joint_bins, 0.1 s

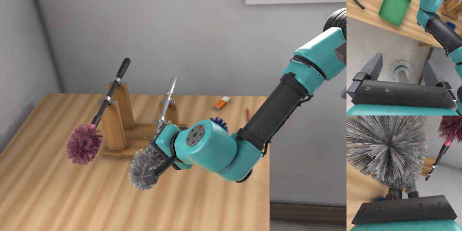R joints -21 75 60 -95 63 9, 891 3 924, 68 -55 -49, 56 -6 83, 15. L joints -22 5 126 -43 37 -129, 513 192 1144, 44 -5 -90, 1 -100 7, 94. Camera 730 769 1575, 12 -80 -59, -99 -7 -10

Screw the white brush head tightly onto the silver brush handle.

131 130 134 103 137 155 0 128 128 128 128 128 128 255
